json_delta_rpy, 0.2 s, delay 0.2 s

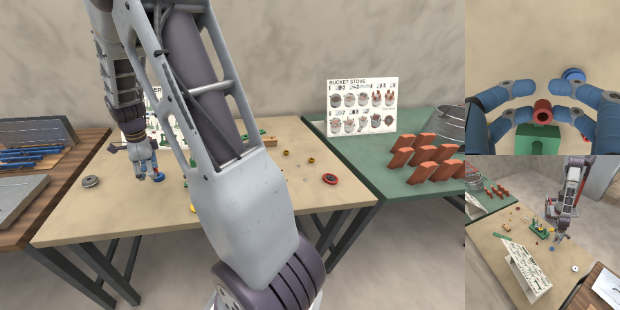R 799 -113 83, 1 0 -100, 77 -63 1, 12, tips 19 -14 131, 18 14 130, -18 17 132, -18 -18 132. Head -56 37. Camera 283 118 530, 45 -66 -60, -82 -57 0

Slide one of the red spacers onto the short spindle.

{"arm": {"position": {"x": -32.9, "y": -32.0, "z": 31.8}, "rotation": {"roll": 0.2, "pitch": 0.4, "yaw": -2.2}, "ring": {"ring_x": 0.0, "ring_y": 1.1, "ring_z": -0.1}}}
